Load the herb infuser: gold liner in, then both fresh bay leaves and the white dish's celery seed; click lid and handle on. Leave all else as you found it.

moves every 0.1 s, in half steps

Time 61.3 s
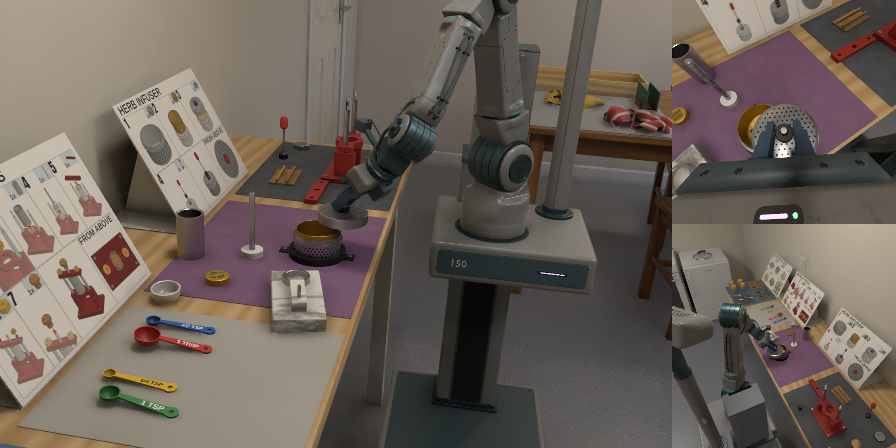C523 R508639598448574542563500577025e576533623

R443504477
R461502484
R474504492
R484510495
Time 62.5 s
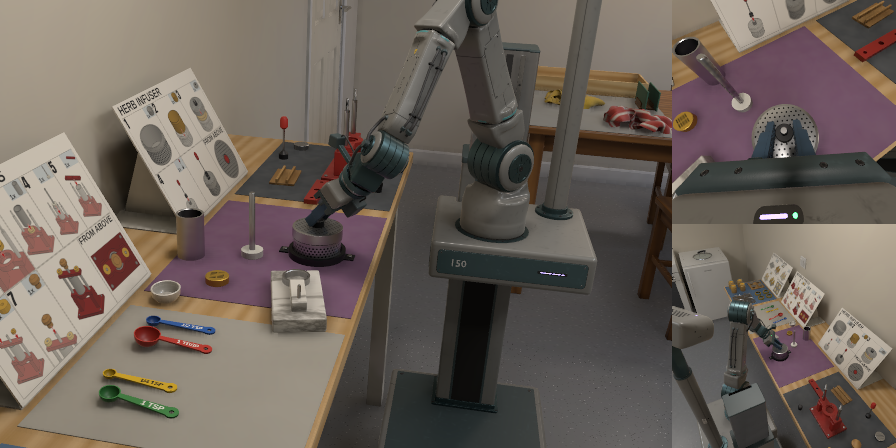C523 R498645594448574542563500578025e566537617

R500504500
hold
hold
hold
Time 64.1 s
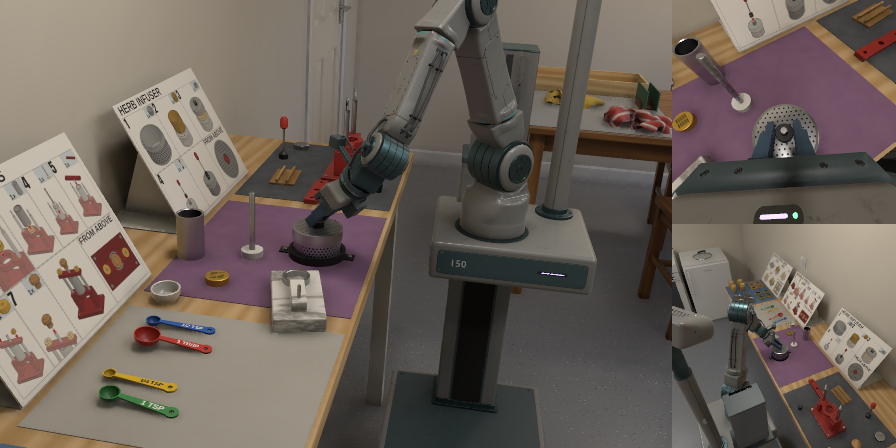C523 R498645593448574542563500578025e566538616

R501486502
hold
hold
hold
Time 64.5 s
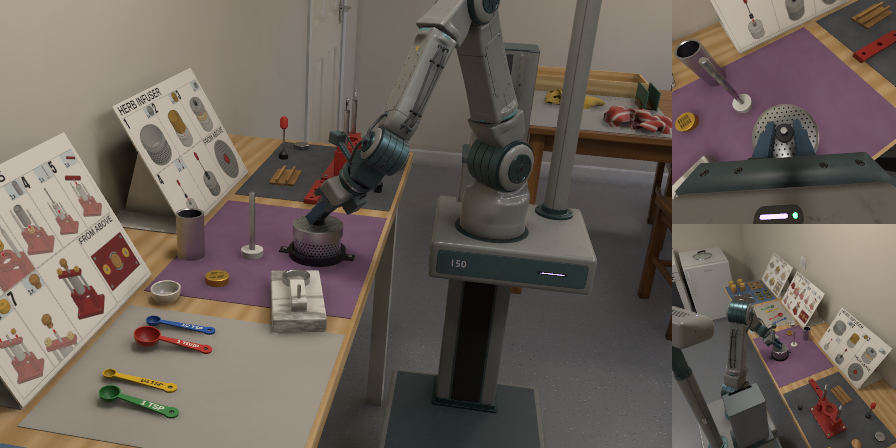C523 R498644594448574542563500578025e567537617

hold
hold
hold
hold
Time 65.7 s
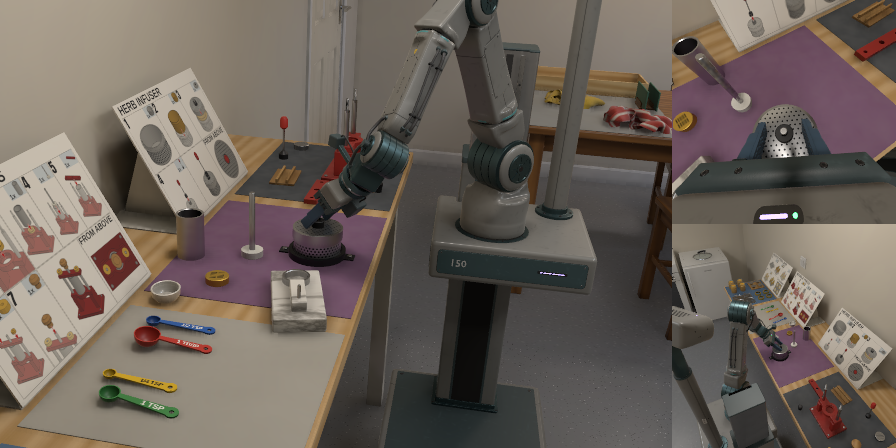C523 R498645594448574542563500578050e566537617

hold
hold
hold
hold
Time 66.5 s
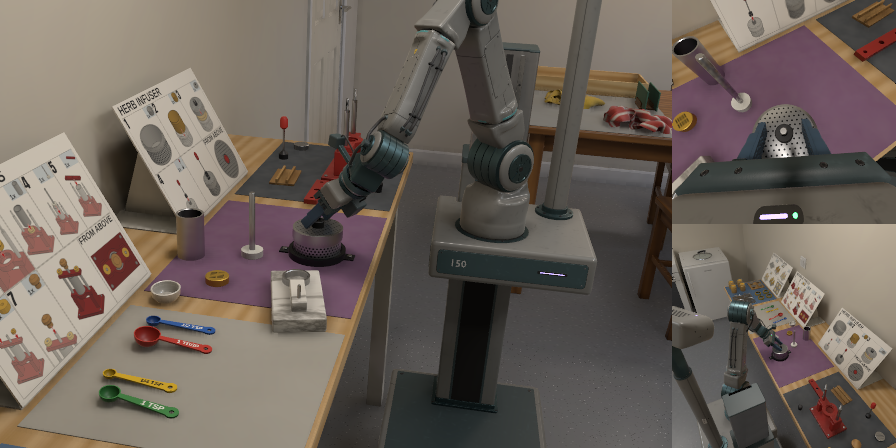C523 R498645594448574542563500578050e566537617

R497444530500504500500
R491442562502508499500
R483458597502512499500
R479478623500514500500
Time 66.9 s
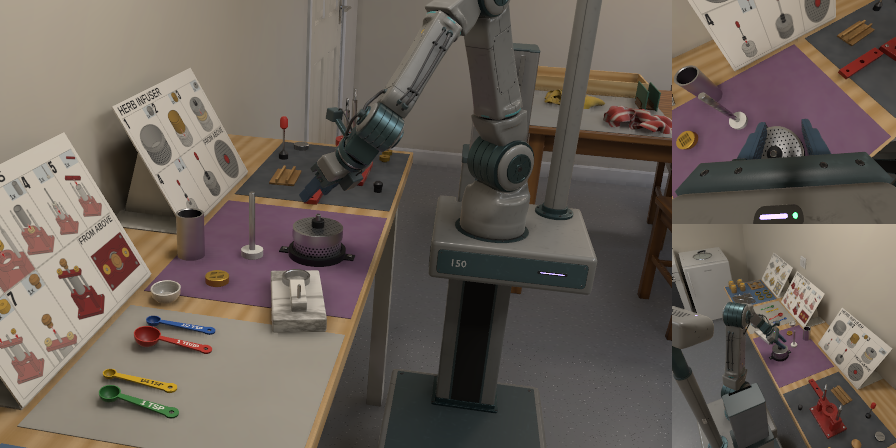C523 R496634605450574545567500575050e574533625

R477492634500516500500
R478494635501518502500
R480494634501518502500
R480492634501518502500
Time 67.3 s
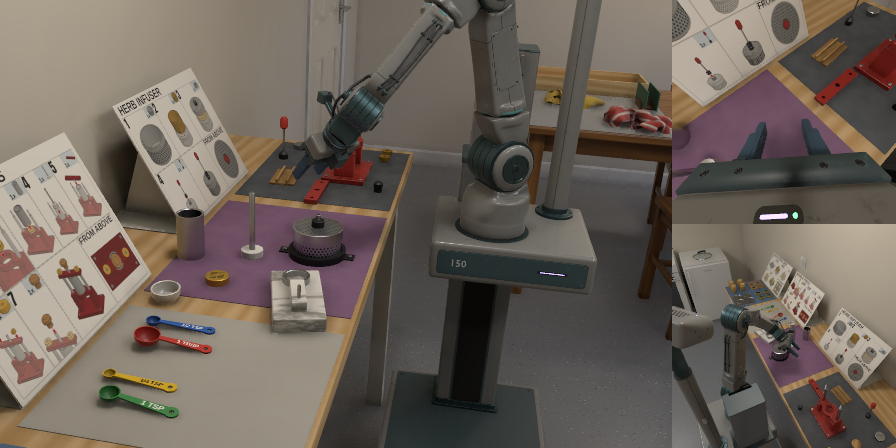C523 R491633632455574550575500566050e577531631

R478492635500516500500
R477494634502516499500
R477494634503516500500
R479492633501518502500
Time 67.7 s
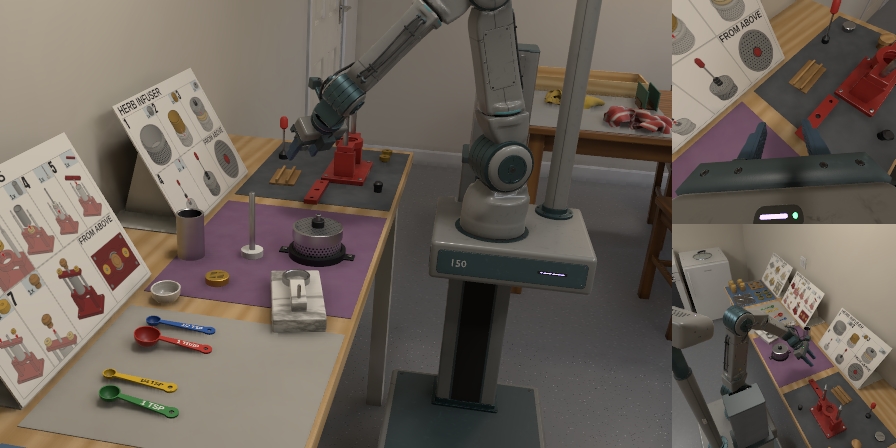C523 R487632659462574556582500557050e576531636

R480492634501518502500
R480492634501516502500e467508527
R479494633503516500500e463510530
R479492633503516500500
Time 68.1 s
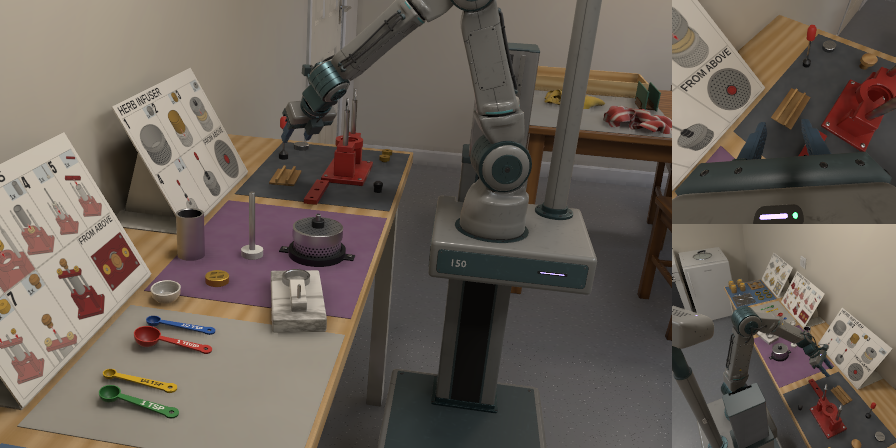C523 R482630687468573560588500547050e570533641

R478492631501516502500
R479492633501516502500
R480492634501518502500
R479492633502516499500
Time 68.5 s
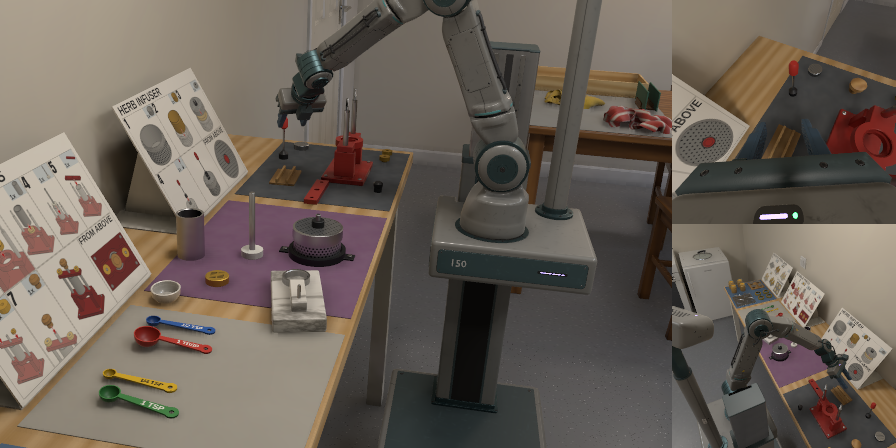C523 R478629714476573564593500536050e560537648

R479494620500514500500
R481494606501512502500
R488494578501510502500
R492496550501508502500
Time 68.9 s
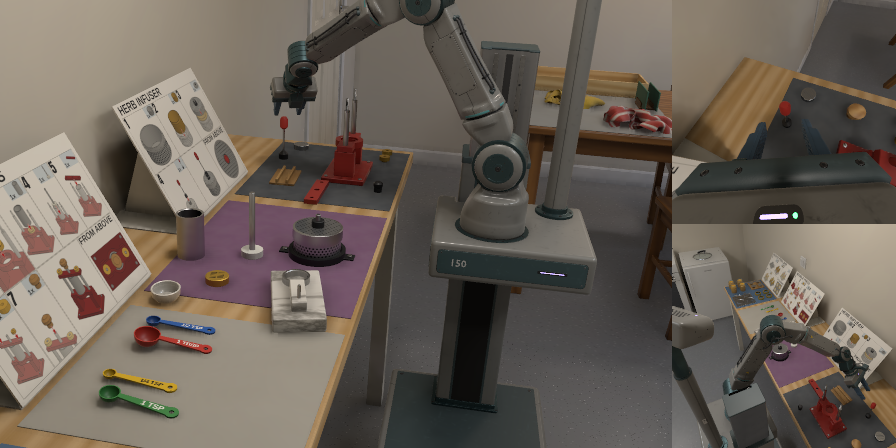C523 R474628736482573566596500527050e551543657

R495498524
hold
hold
R502498499
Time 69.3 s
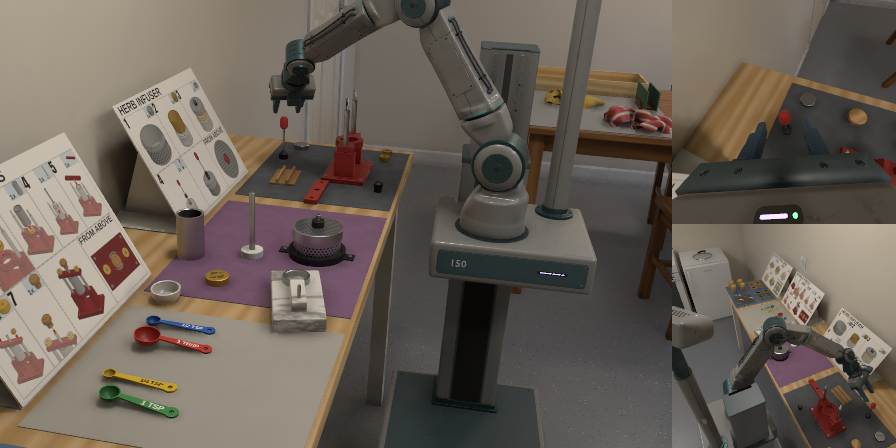C523 R474628739482573566597500525050e550544658

hold
hold
R498516511502500499496
R495532524502500499491
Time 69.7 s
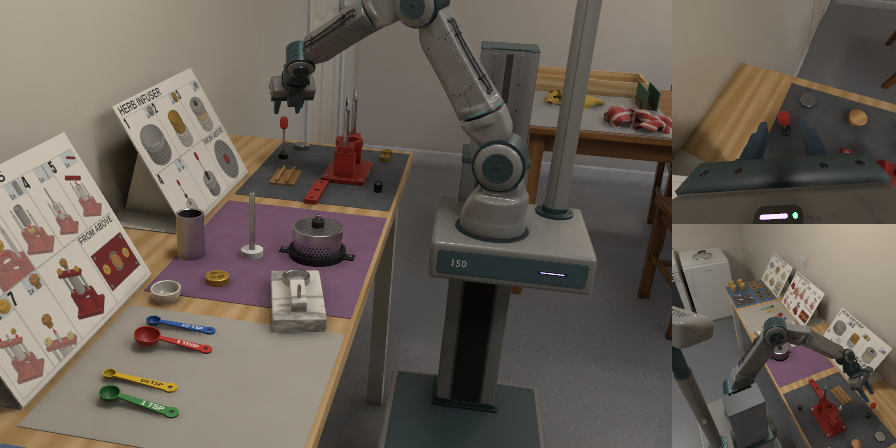C523 R474629740483572567597500525041e549544658

R491546534
R489548536
R491540532
R492530523e485518524
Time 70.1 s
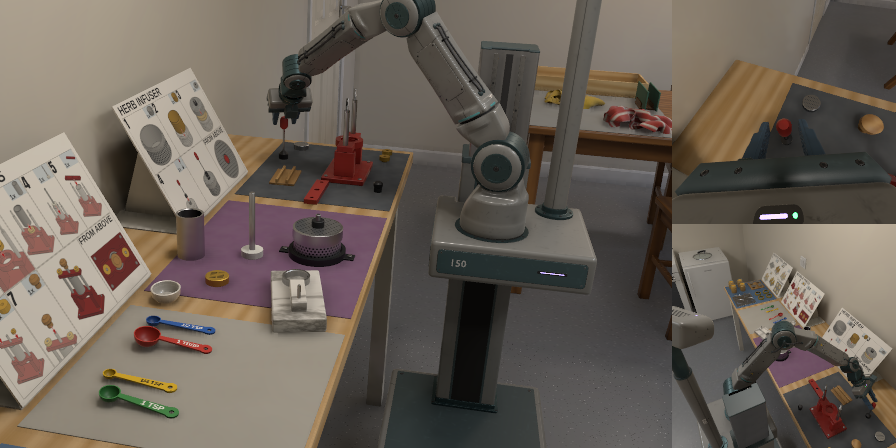C523 R471638747483573567597500525041e543550662

R497514512e495508516
R501506504e499502506
hold
R500500500500500500460
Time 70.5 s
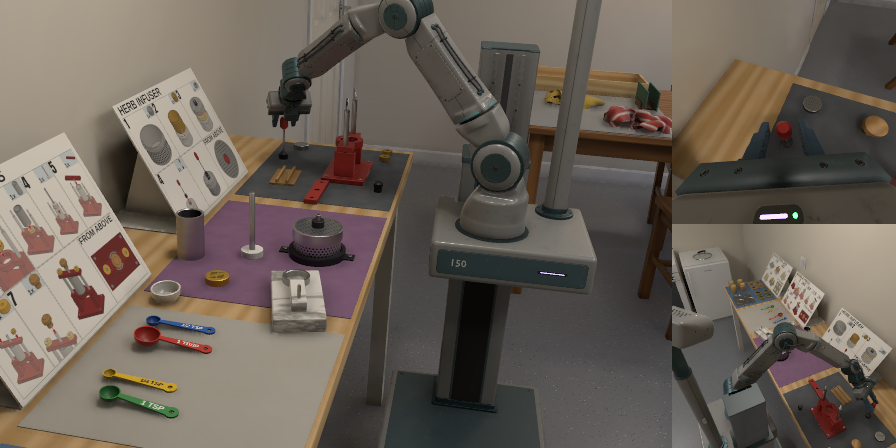C523 R471640748483572567597500525035e542551664

hold
hold
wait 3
R502480499
R501462494500498500500
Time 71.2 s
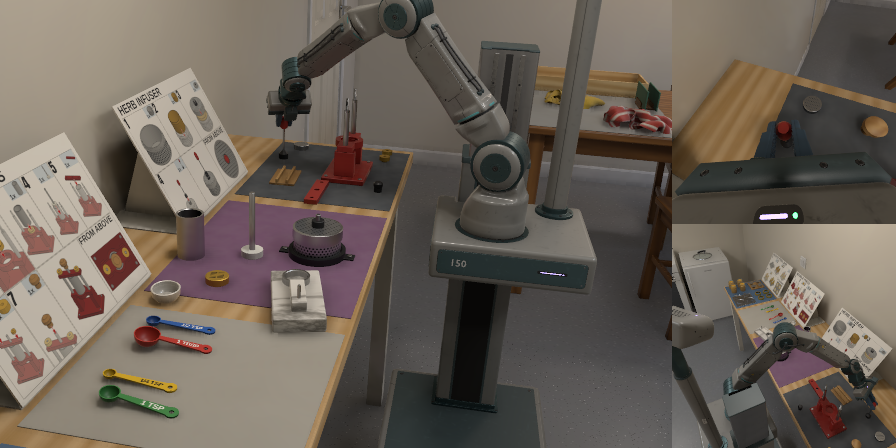C523 R471639748483572567597500525020e542550664

R504442472498494501500
R508438444498488501500
R514450408500478500500
R519472384500472500500
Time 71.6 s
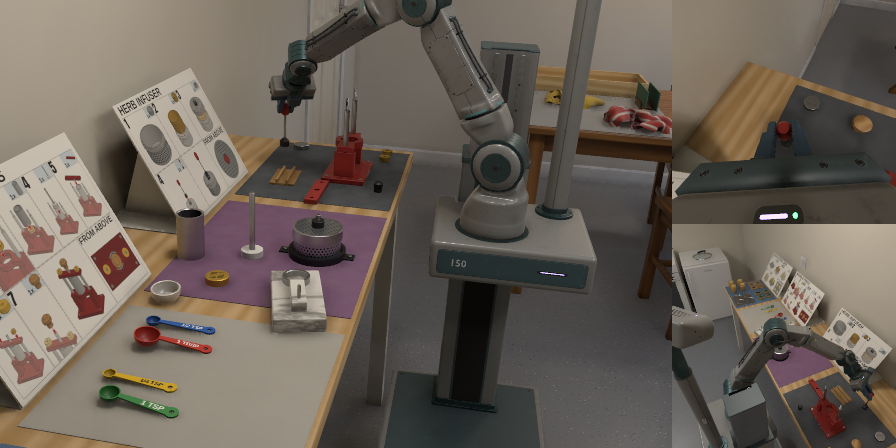C523 R473627738477572565594500533020e552542659

R521486370499468498500
R521486367499468498500
R521486367499468498500
R520486369500468500500
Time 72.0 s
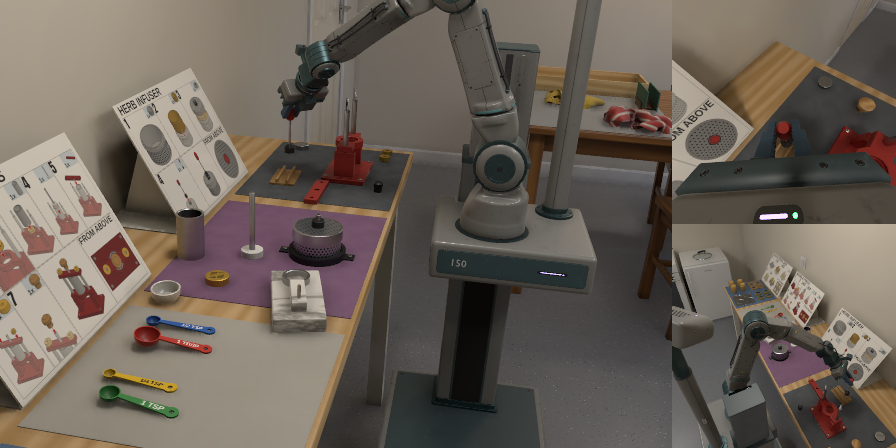C523 R477624711463573558584500554020e567534648

R520488369500466500500
R520488366499466498500
R520486366499466498500
R520486366499466498500
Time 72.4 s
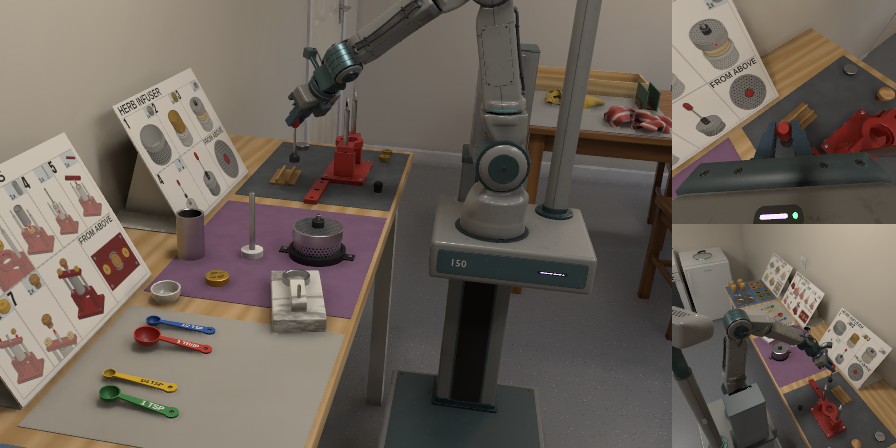C523 R481621684450572548569500572020e583530642

R520486366498466501500
R522486365498466501500
R522486365499466498500
R522486365499466498500
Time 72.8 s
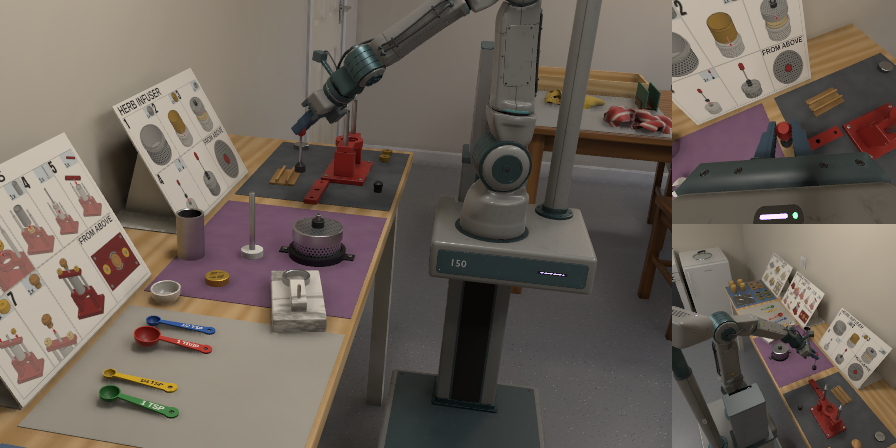C523 R486618657440572535550500586020e596529640

R522486365499466498500
R522486365500466500500e535502494
R522486365500468500500
R522486365500468500500
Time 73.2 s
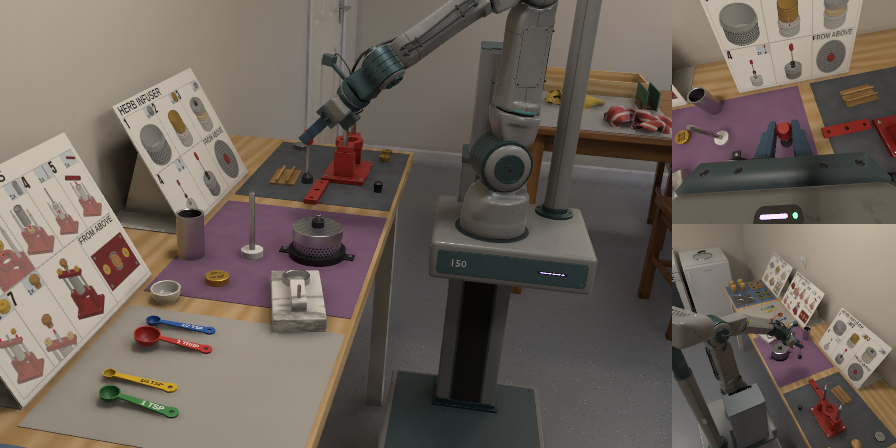C523 R491615630434572520529499596020e603529639

R522484365499466498500
R523486366497468500500
R523488376497470500500
R519492394500476500500
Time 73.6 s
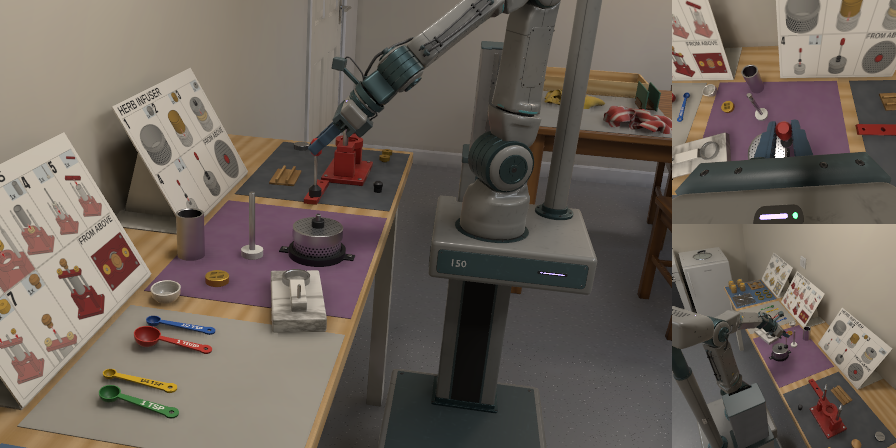C523 R496612603431573505507500600020e604529639

R514504428500482500500
R506516458500490500500
R503514483
hold
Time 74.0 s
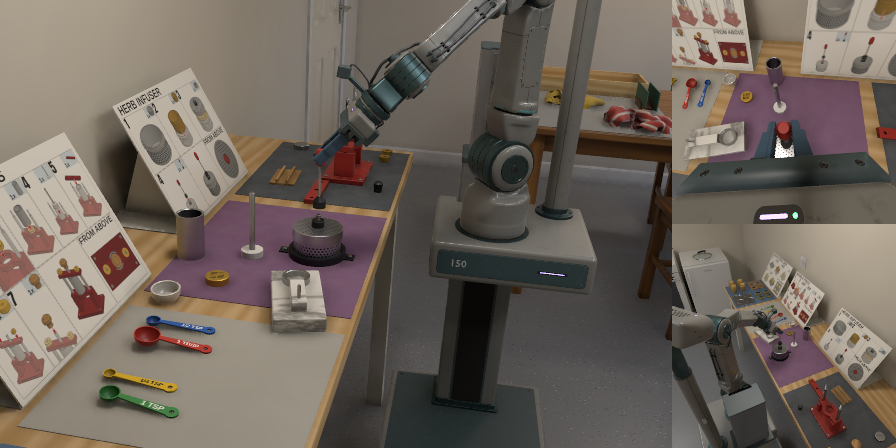C523 R498614592431573499499500600020e601529638

hold
hold
hold
hold
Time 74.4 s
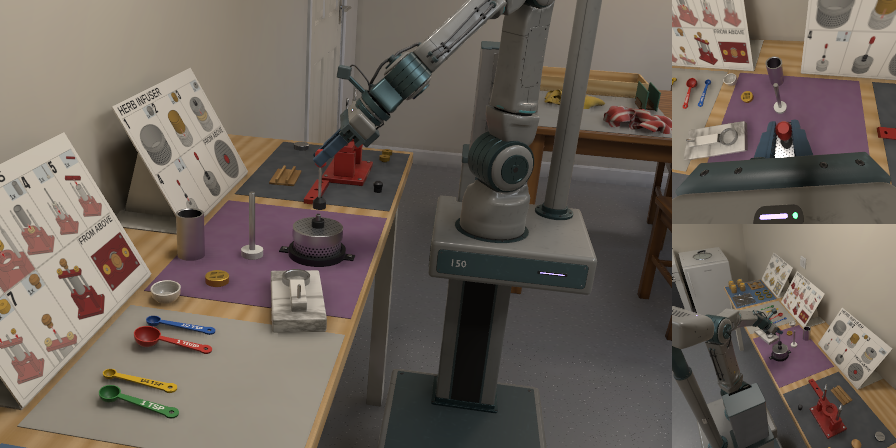C523 R498614592431573499499500600020e601529638

R498500501
hold
R498500501
hold
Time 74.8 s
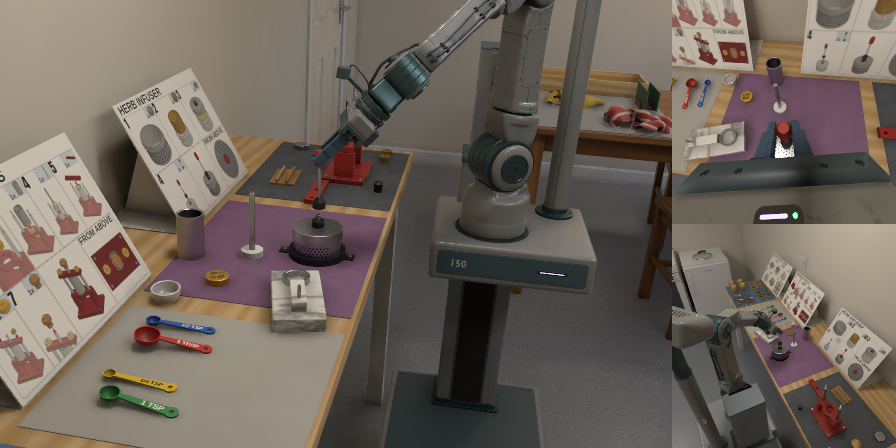C523 R498614592431573499499500600020e601529638

hold
hold
hold
hold
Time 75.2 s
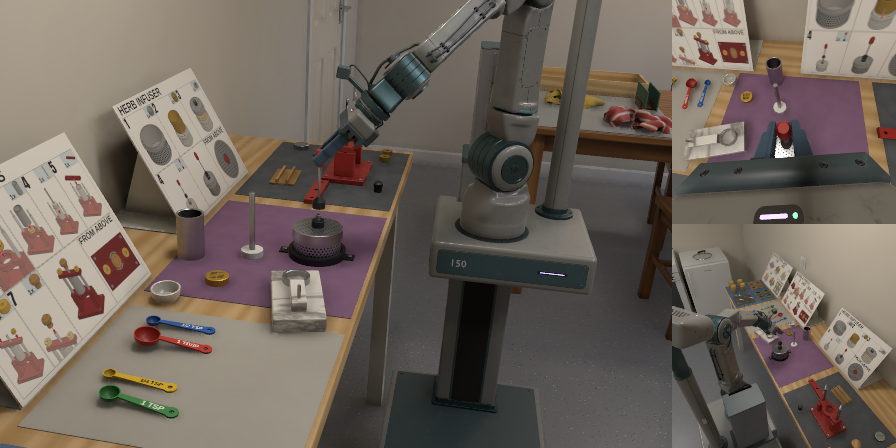C523 R498614592431573499499500600020e601529638

hold
hold
hold
R500508500
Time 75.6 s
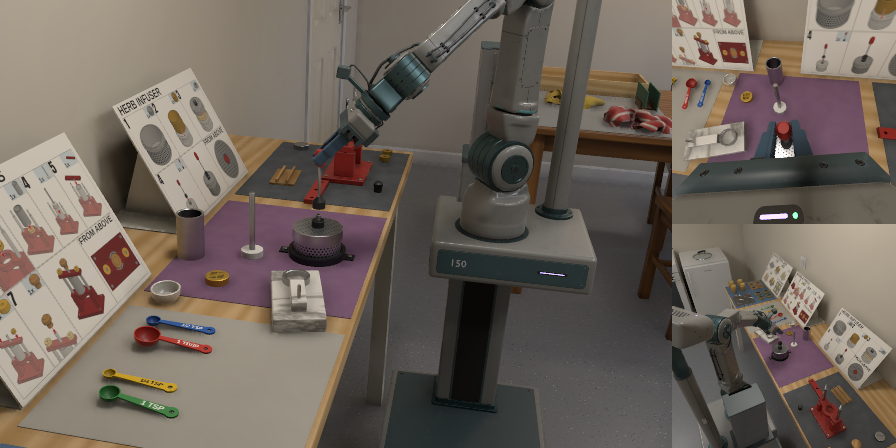C523 R498614592431573499499500600020e601529638

R500516497
R500522497
R499522498
R500520500
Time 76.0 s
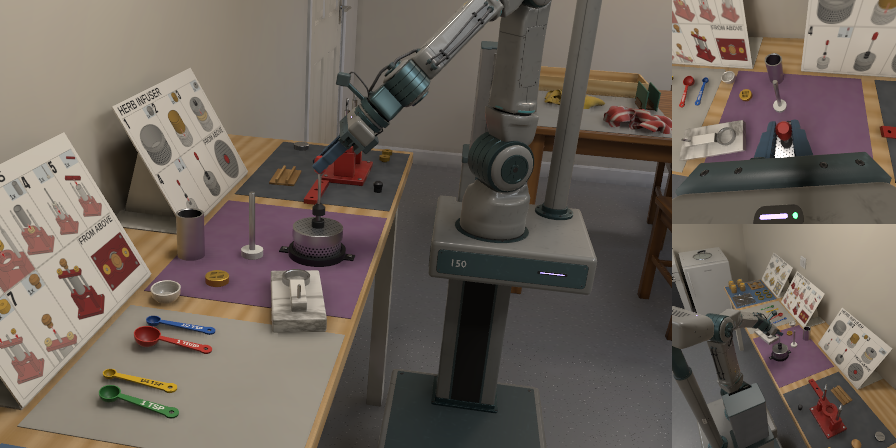C523 R498618592431573499499500600020e599529637

R500518500
R500518500
R500516500
R500512500
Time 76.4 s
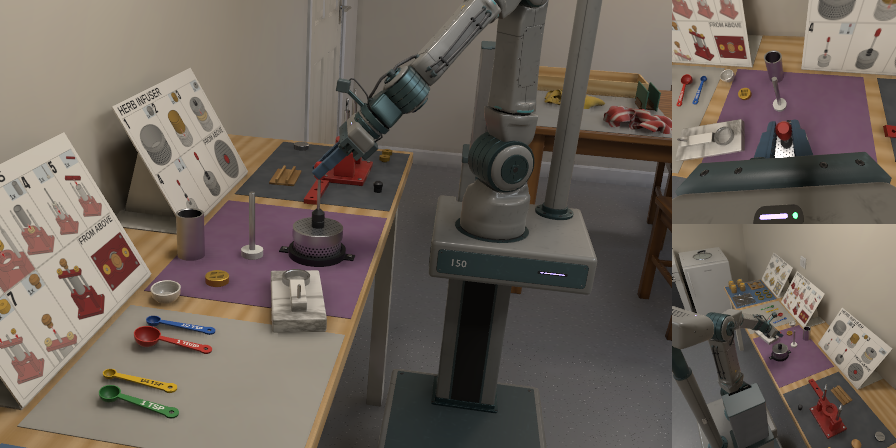C523 R498620592431572499499500600020e597529636

hold
hold
hold
hold
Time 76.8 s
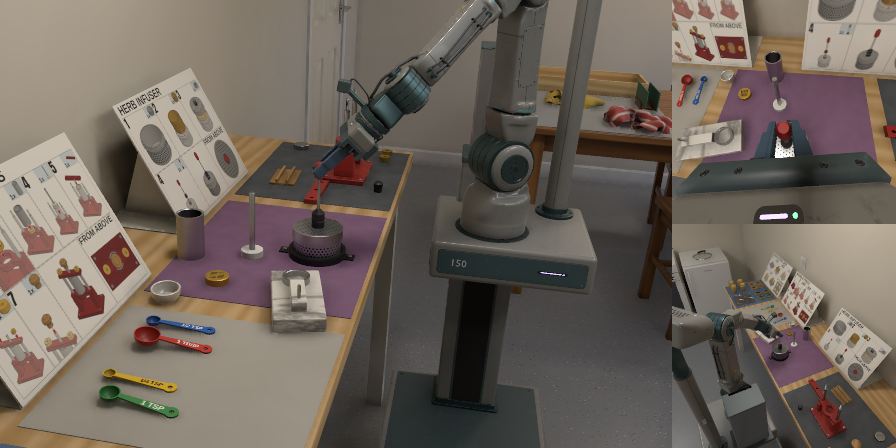C523 R498620592431572499499500600020e597529636

hold
R498518501
R500524500
hold
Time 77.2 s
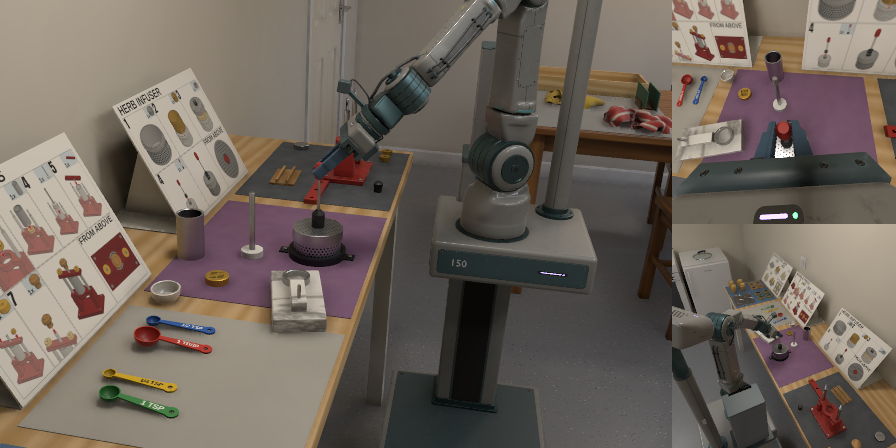C523 R498620592430572499499500600020e597529636

hold
R498514501
R498504501
R498496501
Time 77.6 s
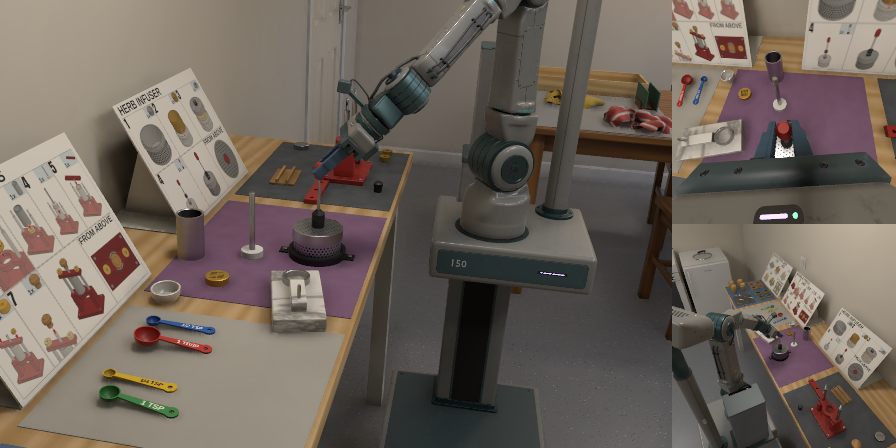C523 R498620592431572499499500600020e597529636

R498488501
R500486500
hold
hold
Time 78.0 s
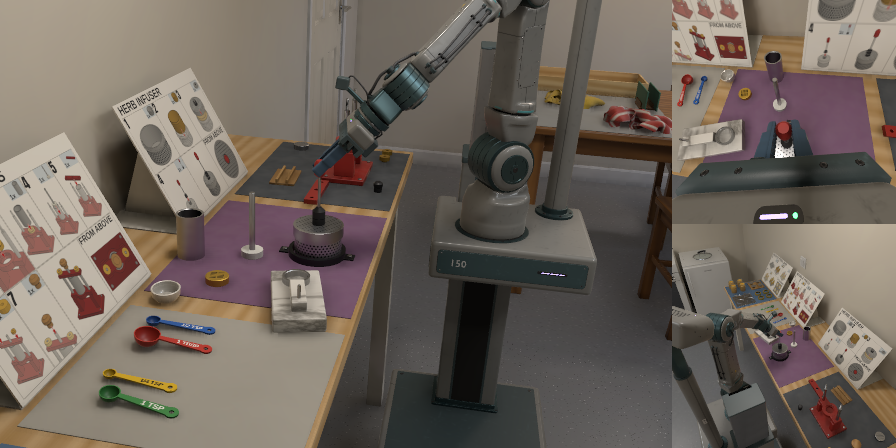C523 R498619592431573499499500600020e598529637

hold
hold
hold
hold
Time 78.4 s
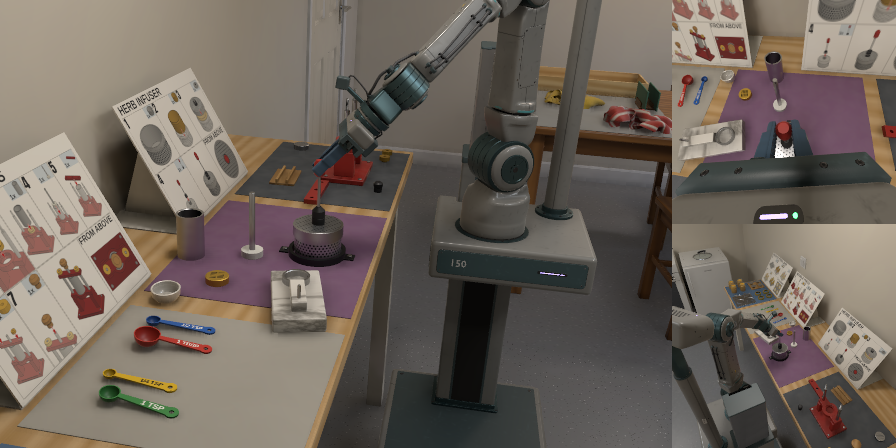C523 R497619592431573499499500600020e598529637

hold
hold
hold
hold
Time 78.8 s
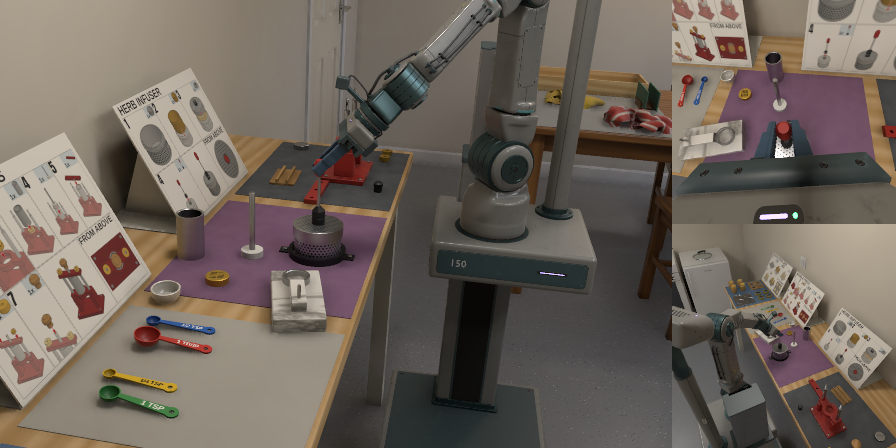C523 R497619592431573499499500600020e598529637

R500504500
R500508500
R500510500
R501508502500500500540
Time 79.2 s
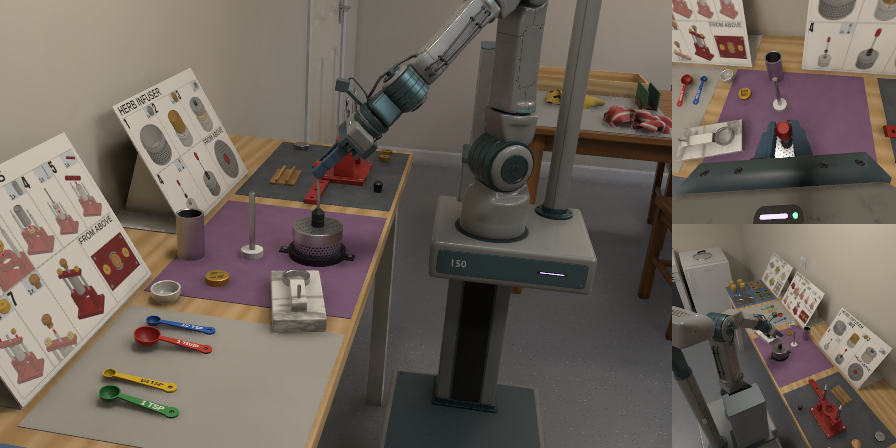C523 R497620592431573499499500600020e597529636

hold
hold
hold
R502500499
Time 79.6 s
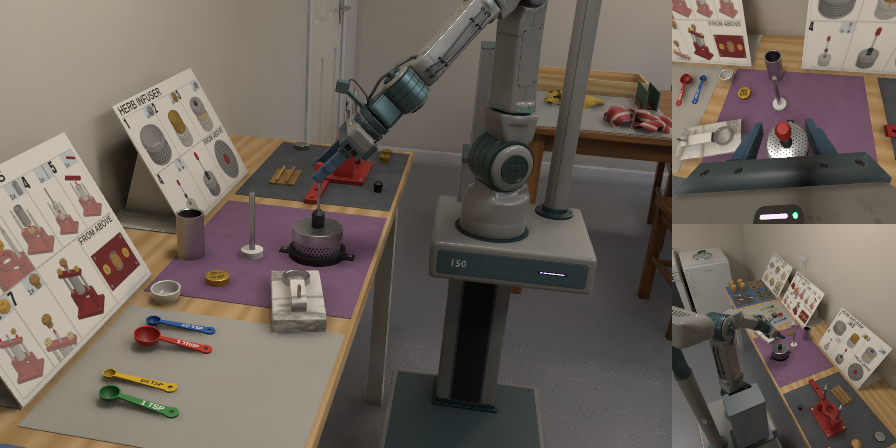C523 R497620592431573499499500600060e597529636

R510490500
R522478499500500500503
R537460500
R548446502500500500513e572504524
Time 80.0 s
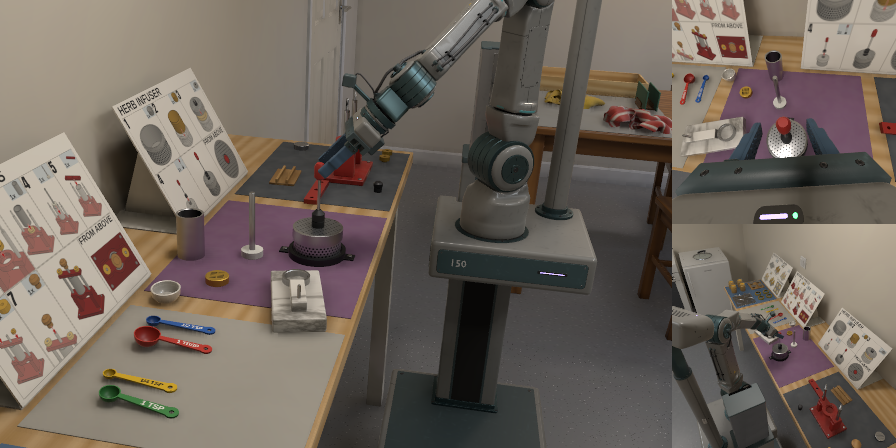C523 R501616592431573499499500600063e603529639

R556428501
R560418500500500500510
R557422500
R547434500499500498504
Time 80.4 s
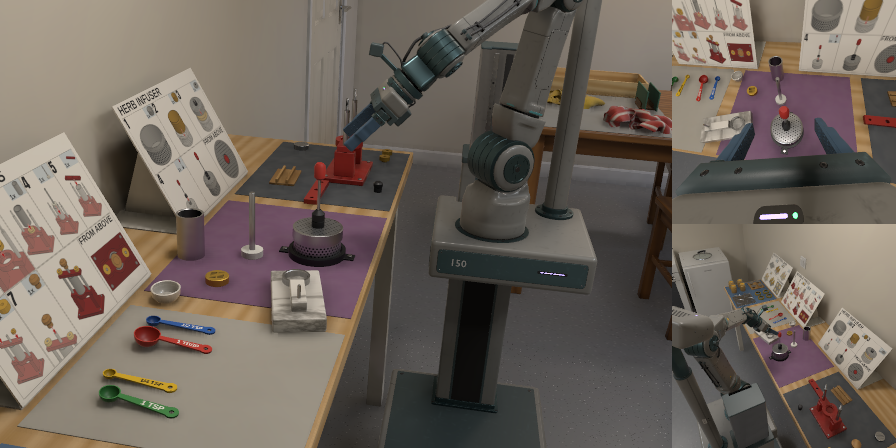C523 R513601592431572499499500600086e618532646

R533454501
R520470500
R508486501
R503494500
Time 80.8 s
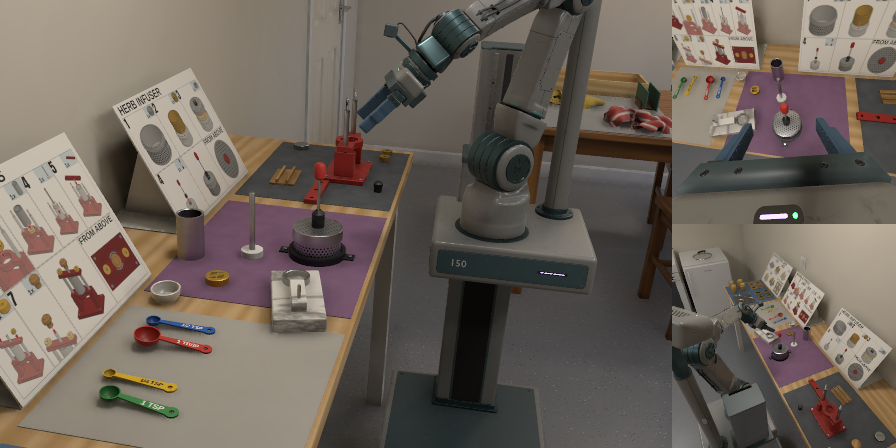C523 R518594592431573499499500600090e623533650

hold
hold
hold
hold
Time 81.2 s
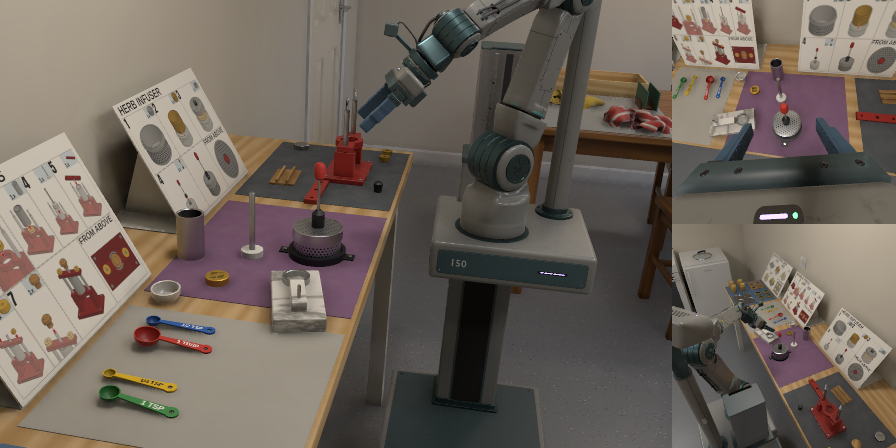C523 R518594593431573499499500600090e623533650

hold
hold
hold
hold
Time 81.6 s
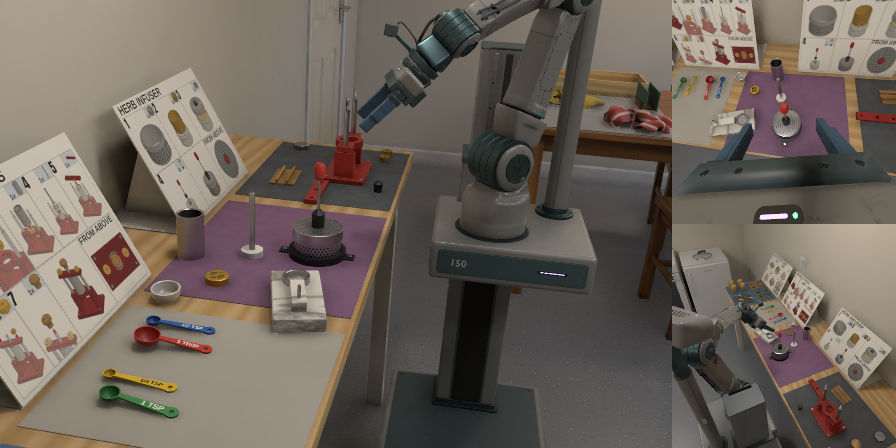C523 R518594593431573499499500600090e623533650

done
